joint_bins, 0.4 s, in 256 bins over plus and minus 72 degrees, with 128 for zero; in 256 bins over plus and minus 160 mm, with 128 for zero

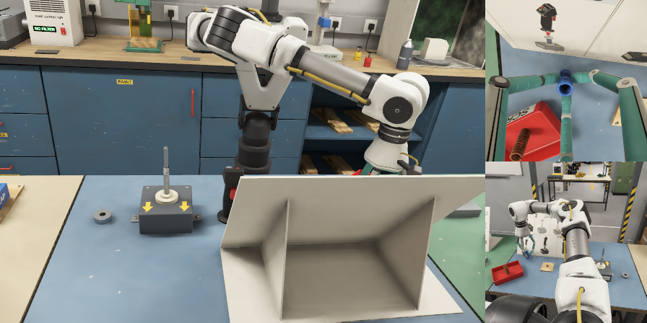R joints 107 -5 -111 56 -68 79 -15, 589 173 37, 0 0 -100, -32 -95 0, 15, tips 0 -16 198, 12 7 198, -11 7 198. Torso joints 293. Base. Camera 1224 -206 526, -87 12 -48, 9 99 8

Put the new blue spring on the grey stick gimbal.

136 138 132 139 129 133 129 1 128 128 128 128 128 128 128 128 128 128 128 128 128
